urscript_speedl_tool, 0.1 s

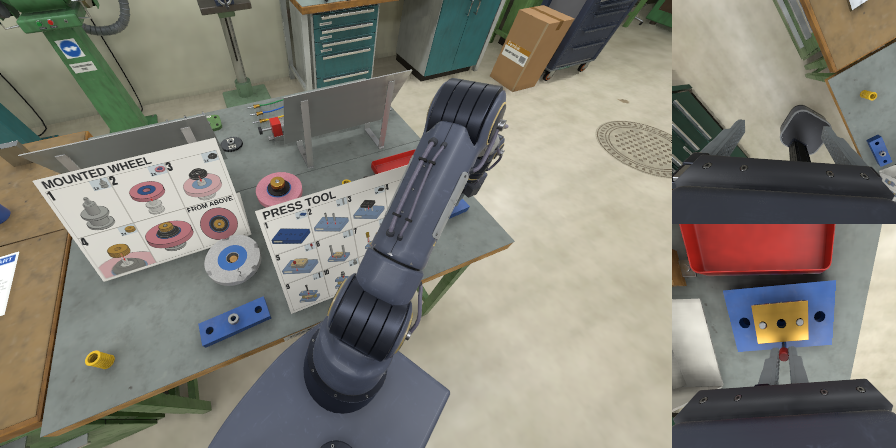R 360 664 549, 0 100 0, 90 0 43, 13. L -602 412 -208, 0 100 0, 23 0 97, 110. Base. Head -52 55. Camera 739, 0 82 58, 100 0 0

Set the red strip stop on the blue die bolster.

speedl(in_tool([-0.004, -0.004, 0.017, 0.04, 0.01, 0.00]), a=5) # right
rq_move(255) # right
speedl(in_tool([0.000, 0.000, 0.000, 0.00, 0.00, 0.00]), a=5) # left
rq_move(0) # left
set_base([0.000, 0.000, 0.00])
set_head([0.00, 0.00])
